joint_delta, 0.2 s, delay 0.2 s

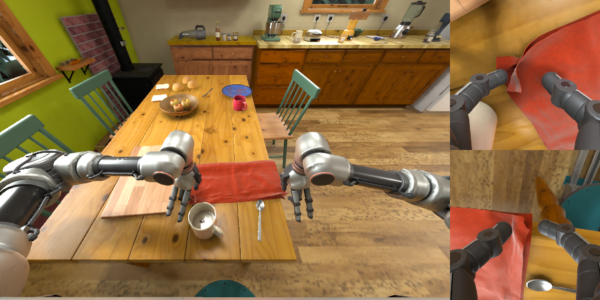R joints 61 55 -74 139 73 -96 -114, 430 -240 788, 0 0 -100, -97 -25 0, 26, tips 0 -22 145, 23 101 130, 0 21 146, -23 101 130. L joints 70 38 -83 136 75 -97 -108, 424 125 797, 0 0 -100, 91 -41 0, 34, tips 0 26 145, 23 -103 129, 0 -25 146, -23 -103 129. Torso joints 582. Base. Head 0 45. Camera 131 0 1315, 71 0 -71, 0 -100 0

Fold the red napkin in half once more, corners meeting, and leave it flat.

R526517528518549482530501t500500500i500501499m500500500r500501499 L525503523498540488495501t500501500i500500500m500499500r500500500
